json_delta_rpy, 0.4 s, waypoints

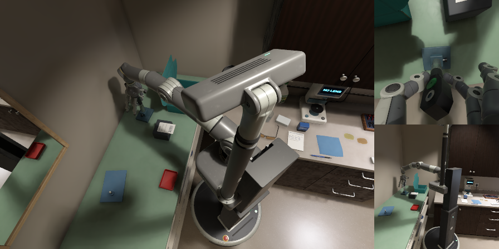R 806 166 1026, 0 0 -100, -45 89 0, 27, tips 0 -26 176, 30 98 175, 0 24 178, -30 100 175. Base. Camera -179 373 2153, 46 -27 -85, -59 -80 -7

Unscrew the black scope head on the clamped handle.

{"arm": {"position": {"x": 0.7, "y": 0.2, "z": -1.2}, "rotation": {"roll": 0.0, "pitch": 0.0, "yaw": -36.5}, "grip": 0.22, "thumb": {"thumb_x": 0.0, "thumb_y": -2.3, "thumb_z": 0.0}, "index": {"index_x": 0.0, "index_y": 8.0, "index_z": -4.5}, "middle": {"middle_x": 0.0, "middle_y": 2.8, "middle_z": 0.0}, "ring": {"ring_x": 0.0, "ring_y": 7.5, "ring_z": -4.5}}, "base": {"forward": 0.2, "left": 0.0, "turn_left": 0.0}}
